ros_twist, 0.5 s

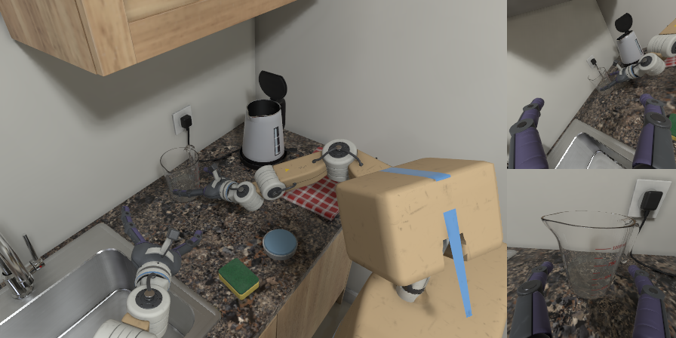R 719 -160 78, 97 0 -25, 1 -100 1, 118, tips 0 -68 148, 0 67 148. L 501 116 258, 69 -70 -17, -68 -55 -49, 126, tips 0 81 142, 0 -81 143. Camera 13 416 829, 49 -61 -62, -79 -61 -1

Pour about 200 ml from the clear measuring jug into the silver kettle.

right_twist: {linear: {x: 0.091, y: 0.001, z: -0.022}, angular: {x: 0.02, y: 0.00, z: -0.01}}
right_gripper: {position: 0.126}
right_thumb: {thumb_x: 0.000, thumb_y: -0.009, thumb_z: -0.005}
right_index: {index_x: 0.000, index_y: 0.011, index_z: -0.004}
left_twist: {linear: {x: 0.000, y: 0.000, z: 0.000}, angular: {x: 0.00, y: 0.00, z: 0.00}}
left_gripper: {position: 0.126}
left_thumb: {thumb_x: 0.000, thumb_y: 0.000, thumb_z: 0.000}
left_index: {index_x: 0.000, index_y: 0.000, index_z: 0.000}
